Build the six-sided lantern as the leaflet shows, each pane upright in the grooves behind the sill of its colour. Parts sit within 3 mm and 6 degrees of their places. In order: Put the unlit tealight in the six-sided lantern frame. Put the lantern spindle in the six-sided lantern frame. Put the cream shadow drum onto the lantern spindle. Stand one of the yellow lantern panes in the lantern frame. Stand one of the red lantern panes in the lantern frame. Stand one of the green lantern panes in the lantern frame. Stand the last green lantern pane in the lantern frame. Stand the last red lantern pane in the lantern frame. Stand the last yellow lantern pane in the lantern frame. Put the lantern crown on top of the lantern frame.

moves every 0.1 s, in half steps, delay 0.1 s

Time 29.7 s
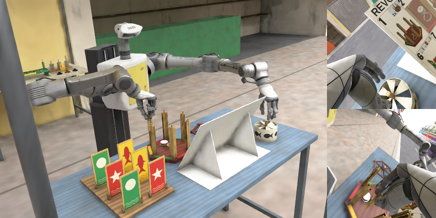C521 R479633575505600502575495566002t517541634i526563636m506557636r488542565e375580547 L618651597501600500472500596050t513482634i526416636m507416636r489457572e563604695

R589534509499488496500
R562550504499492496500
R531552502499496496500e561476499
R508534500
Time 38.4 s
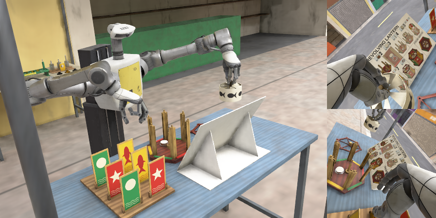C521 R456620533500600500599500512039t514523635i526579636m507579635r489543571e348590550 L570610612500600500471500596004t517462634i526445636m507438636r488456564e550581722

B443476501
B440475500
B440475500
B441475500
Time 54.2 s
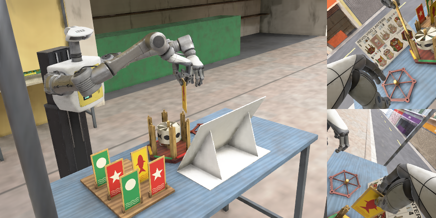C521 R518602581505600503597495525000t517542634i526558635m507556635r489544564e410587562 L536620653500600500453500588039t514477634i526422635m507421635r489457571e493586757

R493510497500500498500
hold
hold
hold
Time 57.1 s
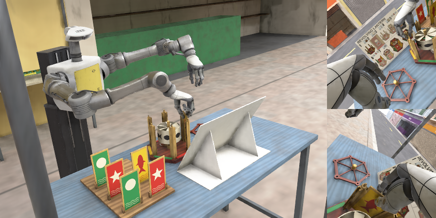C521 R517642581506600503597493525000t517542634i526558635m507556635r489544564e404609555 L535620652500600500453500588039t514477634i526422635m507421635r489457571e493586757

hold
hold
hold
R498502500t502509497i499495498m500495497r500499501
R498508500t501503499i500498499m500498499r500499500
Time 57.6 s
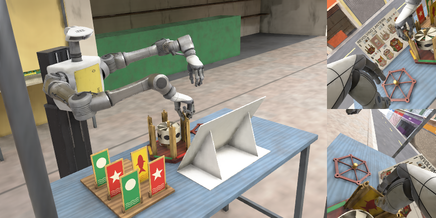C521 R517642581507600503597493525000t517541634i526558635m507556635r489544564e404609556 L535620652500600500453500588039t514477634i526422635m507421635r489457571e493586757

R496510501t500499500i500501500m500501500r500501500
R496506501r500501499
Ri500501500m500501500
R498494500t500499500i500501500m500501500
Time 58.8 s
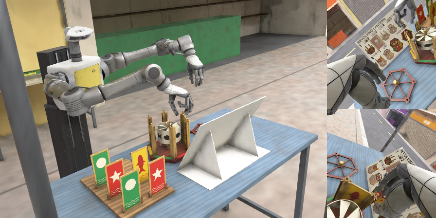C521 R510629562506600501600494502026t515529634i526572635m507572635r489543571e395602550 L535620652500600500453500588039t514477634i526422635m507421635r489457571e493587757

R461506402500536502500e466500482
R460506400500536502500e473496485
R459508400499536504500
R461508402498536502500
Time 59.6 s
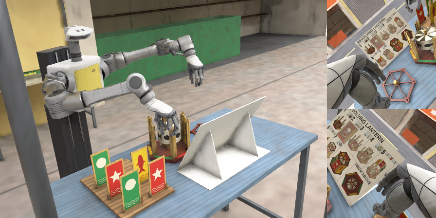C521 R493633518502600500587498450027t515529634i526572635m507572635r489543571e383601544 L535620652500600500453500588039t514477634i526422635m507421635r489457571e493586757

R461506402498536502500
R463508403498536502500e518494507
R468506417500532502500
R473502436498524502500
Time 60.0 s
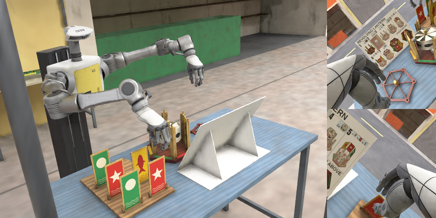C521 R485635497500600500571500429027t515529634i526572635m507572635r489543571e384601544 L535620652500600500453500588039t514477634i526422635m507421635r489457571e493587757

R486500468498514500500
R495498493
hold
hold
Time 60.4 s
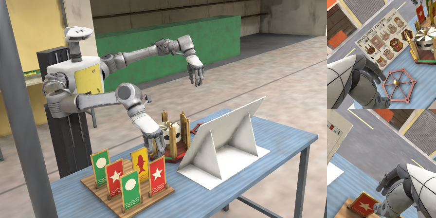C521 R483635490500600500564500423027t515529634i526572635m507572635r489543571e385601545 L535620652500600500453500588039t514477634i526422635m507421635r489457571e493587757

hold
hold
R501496506
hold
hold
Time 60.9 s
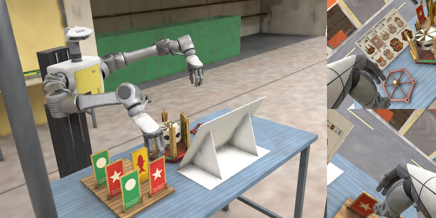C521 R483635491500600500564500423027t515529634i526572635m507572635r489543571e385601545 L535620652500600500453500588039t514477634i526422635m507421635r489457571e493587757

hold
R498516500t501504500i500497500m500496500
R500536500t501505500i500496500m500495500
R500544500t501505500i500495500m500495500
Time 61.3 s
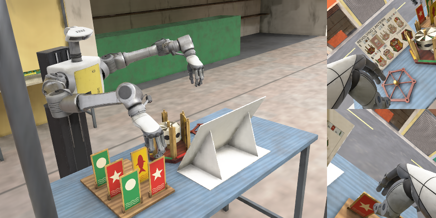C521 R483638490500600500564500423023t515531634i526570635m507570636r489543571e385603545 L535620652500600500453500588039t514477634i526422635m507421635r489457571e493587757

R500540502t501504500i500495500m500495500
R498526502t500503500i500495500m500495500
R496512503t500503500i500495500m500495500
R496502503t501503500i500495500m500494500
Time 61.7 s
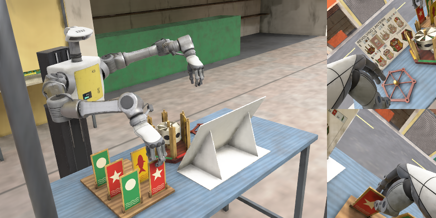C521 R484645490500600500564500423011t516536634i526564635m507563636r489543571e385606545 L535620652500600500453500588039t514477634i526422635m507421635r489457571e493587757

Rt501503500i500495500m500494500
Rt501503501i500495500m500494500
Rt501503501i499495500
Rt500502499i499499499m500498499
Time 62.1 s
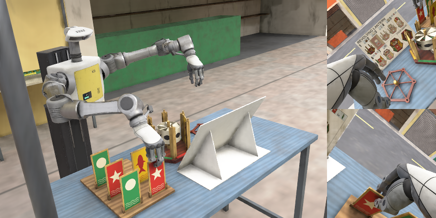C521 R484646490500600500564500423002t517539635i526558636m507557636r489543571e385606544 L535620652500600500453500588039t514477634i526422635m507421635r489457571e493587757

R498496502t501507497i499498499m500497498r500500498
R498488502t501513495i499496498m499494497r500500497
R498476502t501514495i499494498m499494496r500500497
R498464502t501514495m499492496r500500497
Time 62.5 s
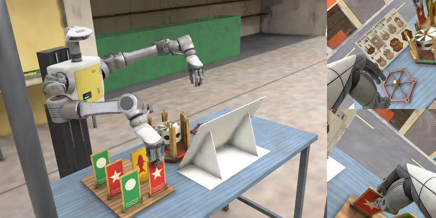C521 R484644490500600500564500423000t517540634i525557635m507556636r489543569e385605545 L535620652500600500453500588039t514477634i526422635m507421635r489457571e493587757

R498456502t501513496r500500497
R496460503t501513496r500500497
R498468502t501513496i498494498m499493497r500501497
R498480502t501513496r500501497
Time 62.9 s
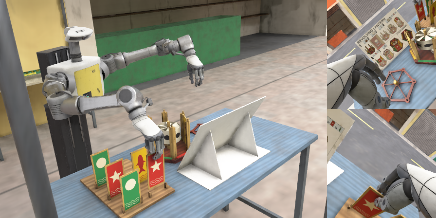C521 R484637490500600500564500423000t517540634i526556635m507555635r489543565e386602545 L535620652500600500453500588039t514477634i526422635m507421635r489457571e493587757

Rt501513496r500501497
Rt501513495r500501497
Rt500513495m500494497
Rr500499502
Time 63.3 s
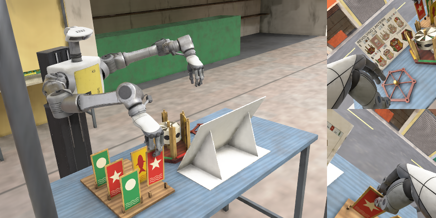C521 R484635490500600500564500423000t517540634i525557635m506555635r489545561e386601545 L535620652500600500453500588039t514477634i526422635m507421635r489457571e493587757

Rr500499503
hold
Rr500499502
hold
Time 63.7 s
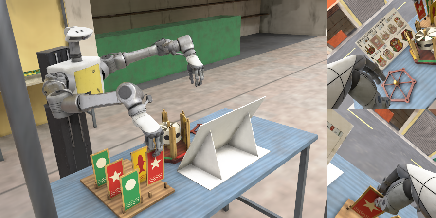C521 R484635490500600500564500423000t517540634i525557635m507555635r489542565e386601545 L535620652500600500453500588039t514477634i526422635m507421635r489457571e493587757

Rr500499501
Rr500498501
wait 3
R507482527
R516466554498498498500e509484502
R524454573
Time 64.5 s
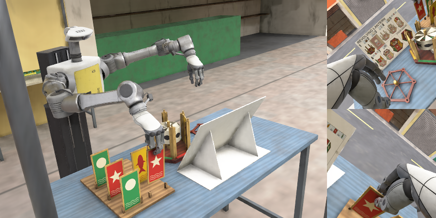C521 R486632495501600499565499424000t517540634i525557635m507555635r489541566e386600545 L535620652500600500453500588039t514477634i526422635m507421635r489457571e493586757

R526448583500498498500
R529446586500496498500
R531446586500496498500
R531446588500498498500
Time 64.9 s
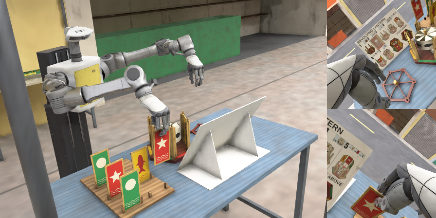C521 R492621513502600498566497425000t517540634i525557635m507555635r489541566e388596546 L535620652500600500453500588039t514477634i526422635m507421635r489457571e493586757

R529446586500498498500e534474520
R529444586498496498500e535472522
R529444586498496498500e537474525
R529446586500496498500e542476529
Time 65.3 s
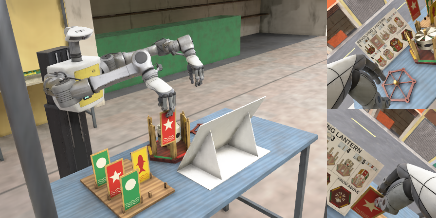C521 R499610531504600496567494426000t517540634i525557635m507555635r489541566e394590550 L535620652500600500453500588039t514477634i526422635m507421635r489457571e493586757

R529450586500496498500e542474531
R529450586
R529456588500498498500
R529472588499496496500
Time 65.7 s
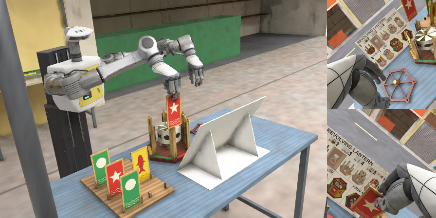C521 R506600550506600496569493428000t517540634i525557635m507555635r489541566e402584557 L535620652500600500453500588039t514477634i526422635m507421635r489457571e493586757

R527494578
R515522548
R503540518
R496530501
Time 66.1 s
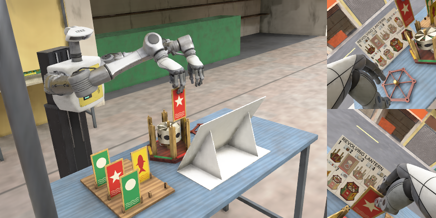C521 R510603561507600495570492429000t517540634i525557635m507555635r489541566e407587559 L536620653500600500453500588039t514477634i526422635m507421635r489457571e493587757

R496510499
hold
hold
hold
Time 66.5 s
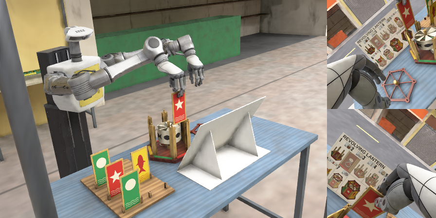C521 R510605561507600496570492429000t517540634i525557635m507555635r489541566e406588559 L535620652500600500453500588039t514477634i526422635m507421635r489457571e493586757

hold
R497498496
R495498497
hold
R496498499498500500500
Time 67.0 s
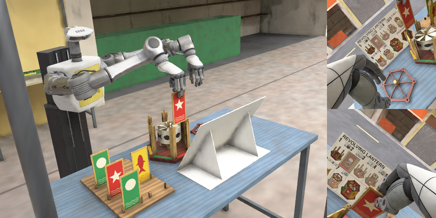C521 R510605560507600496570492429000t517540634i525557635m507555635r489541566e406588559 L535620652500600500453500588039t514477634i526422635m507421635r489457571e493586757

hold
R498498500
R498500502
R498502502
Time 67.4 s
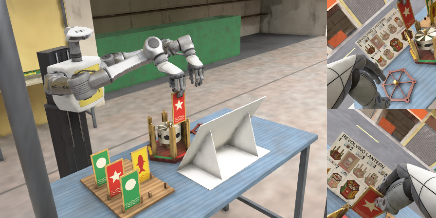C521 R510605560506600495570492429000t517540634i525557635m507555635r489541566e406588559 L535620652500600500453500588039t514477634i526422635m507421635r489457571e493586757

R500504502
R500508498
R497510496
R497508496
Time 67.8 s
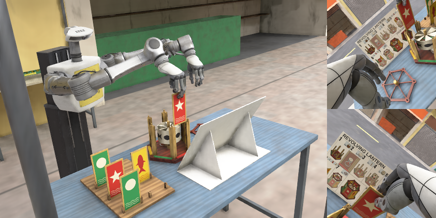C521 R510607560506600495570492429000t517540634i525557635m507555635r489541566e406589559 L535620652500600500453500588039t514477634i526422635m507421635r489457571e493586757

R498506498
R498502500
hold
hold
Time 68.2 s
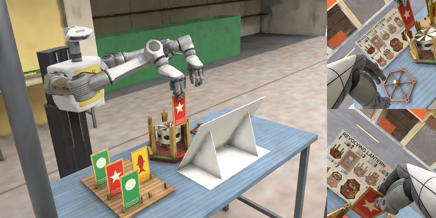C521 R510608559506600495570492429000t517540634i525557635m507555635r489541566e406589558 L535620652500600500453500588039t514477634i526422635m507421635r489457571e493586757

hold
hold
hold
R496498503
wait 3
R496524503500498498500
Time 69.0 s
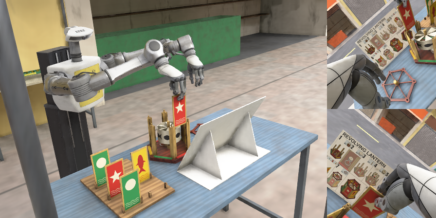C521 R510608560507600495570492429000t517540634i525557635m507555635r489541566e406589558 L535620652500600500453500588039t514477634i526422635m507421635r489457571e493586757

R495552505e492528489
R494578503500500498500e491542487
R496588501e492548489
R498596500
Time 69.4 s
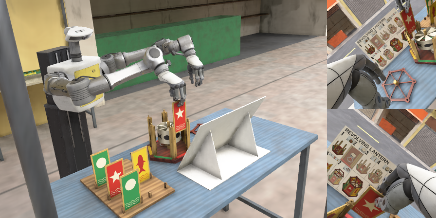C521 R510620560508600495570491429000t517540634i525557635m507555635r489541566e404597555 L535620652500600500453500588039t514477634i526422635m507421635r489457571e493587757

R498594500
R496578503
R496562501
R498532500
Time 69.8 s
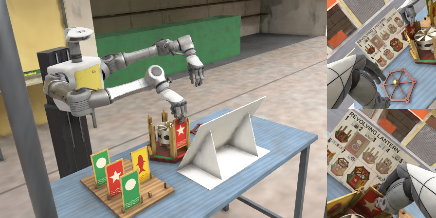C521 R510639560508600495570491429000t517541634i525557636m507555635r489541566e402607554 L535620652500600500453500588039t514477634i526422635m507421635r489457571e493587757

R498508500
hold
R496498501
Rt502509497i499495498m500495498r500499501
R498504500t501503499i500498499m500498499
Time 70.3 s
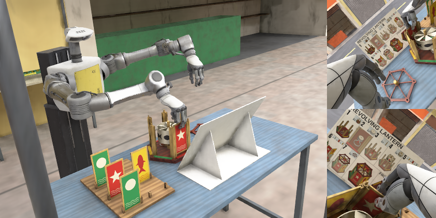C521 R510642560508600495570491429000t517541634i525557636m507555635r489541566e402608554 L535620652500600500453500588039t514477634i526422635m507421635r489457571e493587757

R498508500t500499500i500501500m499500500r500501500
R498508500m500501500r500501499
R498506500i500501500m500501500
Rt500499500i500501500m500501500
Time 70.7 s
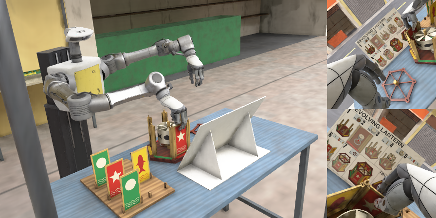C521 R510644560508600495570491429002t517539634i525558636m507557636r489542566e402609554 L535620652500600500453500588039t514477634i526422635m507421635r489457571e493587757

R498494500t500497500i500503500m500503500
R498468500t499493500i500508500m500509499r500500502
R494440499t498490500i500511500m500513499r500501504e506464501
R473428489t499491500i500511500m500512500
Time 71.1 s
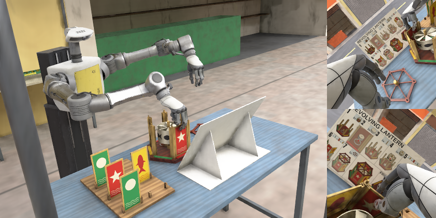C521 R510640560508600495570491429013t516534634i525564635m507563635r489541567e402606554 L535620652500600500453500588039t514477634i526422635m507421635r489457571e493587757

R450432473t499496500r500501503
R427458457500502502500r500501502
R414480445503504504500t500502500
R407498440
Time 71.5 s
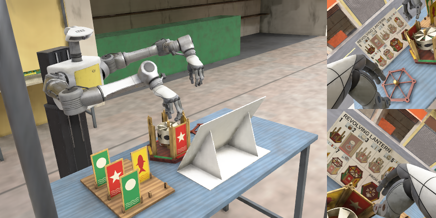C521 R498629553508600494569491429028t515528634i525572636m507572635r489543571e390601547 L535620652500600500453500588039t514477634i526422635m507421635r489457571e493587757

R406504443503502504500t500501500e409494462
R404508443503502506500
R404508443503504506500
R406508443
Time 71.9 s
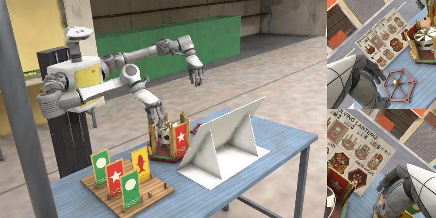C521 R478630541505600496568493427027t515529634i525573636m507572635r489543571e369599540 L535620652500600500453500588039t514477634i526422635m507421635r489457571e493587757

R406508445503502504500
R408508444503502504500
R408506444503504504500e412476496
R406508445503504504500
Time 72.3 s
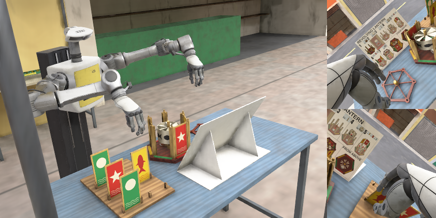C521 R458632528504600497567496426027t515529634i525573636m507572635r489543571e348596537 L535620652500600500453500588039t514477634i526422635m507421635r489457571e493587757

R406506445503502504500
R406508445503502504500
R410506446503504504500
R422506454
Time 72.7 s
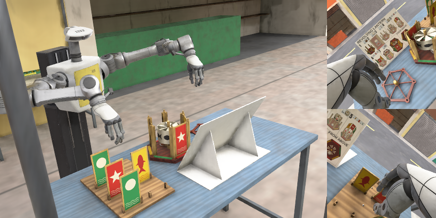C521 R438634516501600499565499424027t515529634i525573636m507572635r489543571e328589540 L535620652500600500453500588039t514477634i526422635m507421635r489457571e493587757

R438504465500502502500
R466500482
hold
hold
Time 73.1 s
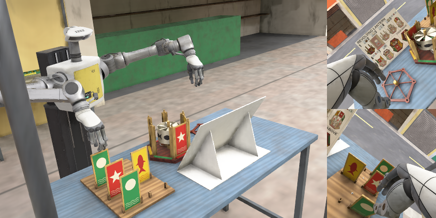C521 R427635510500600500564500424027t515529634i525573636m507572635r489543571e321586542 L535620652500600500453500588039t514477634i526422635m507421635r489457571e493587757

R501498504
hold
hold
hold
R499498504
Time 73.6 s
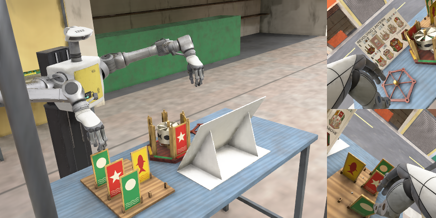C521 R428635510500600500564500423027t515529634i525573636m507572635r489543571e321586542 L535620652500600500453500588039t514477634i526422635m507421635r489457571e493587756

hold
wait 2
R498516502t500503500i500496500m500496500
R500536502t501504500i500495500m500495500
R500544502i500495500m500495500
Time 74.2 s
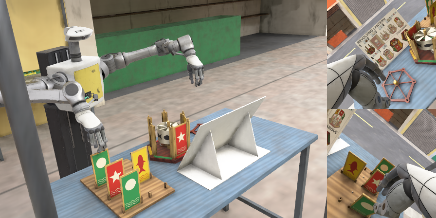C521 R428638510500600500564500423023t515531634i525570636m507570636r489543571e321586542 L535620652500600500453500588039t514477634i526422635m507421635r489457571e493587757

R498540502t501503500i500494500m500495500
R499526504t500503501i500495500m500495500
R499512504t500503501i500494500m500495500
R498502502t501504500i500494500m500494500
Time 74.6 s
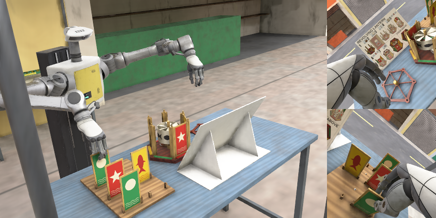C521 R428646510500600500564500423011t516535635i525563636m507563636r489543571e322589542 L535620652500600500453500588039t514477634i526422635m507421635r489457571e493587757

Rt501506500i500494500m500494500
R498498502t501506500i500494500m500494500
Rt501505500
Rt500504499i500497499m500498499
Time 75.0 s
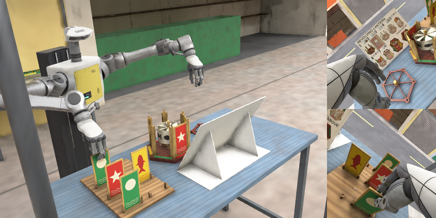C521 R428646510500600500564500423001t517539635i526557636m507557636r489543571e322589542 L535620652500600500453500588039t514477634i526422635m507421635r489457571e493587757

R498496502t501509496i499496497m500497497r500500498
R498488502t502515494i498493497m500494496r500500497
R498476502t502515494i498493497r500500497
R499464504t501514495r500500497
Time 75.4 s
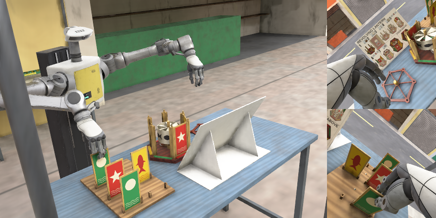C521 R428644510500600500564500423000t517541634i526557636m507557635r489543568e321589542 L535620652500600500453500588039t514477634i526422635m507421635r489457571e493587757

R498456502t501514495i498492497r500500497
R498460502t501514495r500500497
R500468502t501514495r500501497
R500480502t501514495r500501497
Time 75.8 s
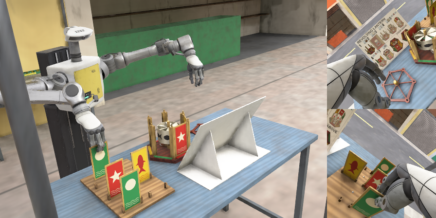C521 R428636510500600500564500423000t517541634i526556636m508557635r489544564e321587542 L535620652500600500453500588039t514477634i526422635m507421635r489457571e493587757

Rt501514495r500501497
Rt501514495
Rt501514495r500501498
Rr500499503
Rr500499503
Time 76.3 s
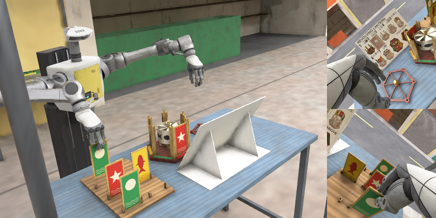C521 R428635510500600500564500423000t517541634i526556636m508557635r489545561e322587542 L535620652500600500453500588039t514477634i526422635m507421635r489457571e493587757

hold
Rr500499501
hold
Rr500499501
Rr500499501
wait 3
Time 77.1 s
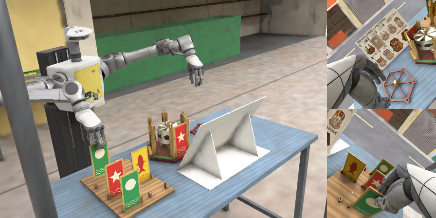C521 R428635510500600500564500423000t517541634i526556636m508557635r489542566e322587542 L535620652500600500453500588039t514477634i526422635m507421635r489457571e493587757

R520482519500510500500
R542466537500522500500e560516482
R561454552498530500500
R570446558498534500500
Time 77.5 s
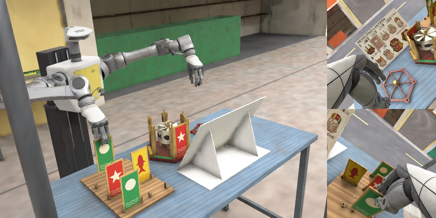C521 R436630516501600500553500415000t517541634i526556636m508557635r489542566e331589539 L535620652500600500453500588039t514477634i526422635m507421635r489457571e493586757

R575444561498536500500
R575444561498538500500
R573444561498538500500e632496507
R573444563498536500500e626466521
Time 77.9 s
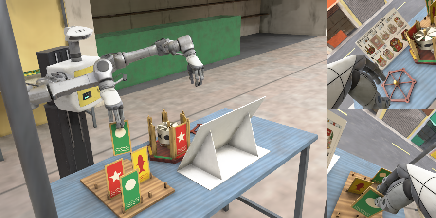C521 R451619528501600499528499404000t517541634i526556636m508557635r489542566e357591538 L535620652500600500453500588039t514477634i526422635m507421635r489457571e493586757

R573442563496536501500e622442534
R573442561496536501500e615428545
R573444561498536500500e611422558
R572446559498536500500e609420571
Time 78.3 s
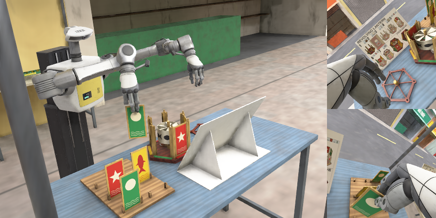C521 R467607541500600498501498400000t517541634i526556636m508557635r489542566e381576548 L535620652500600500453500588039t514477634i526422635m507421635r489457571e493587757

R572450559498536498500e605422582
R570456560498536498500e601428593
R568472556498536498500e600444599
R563492551496532501500e592466597
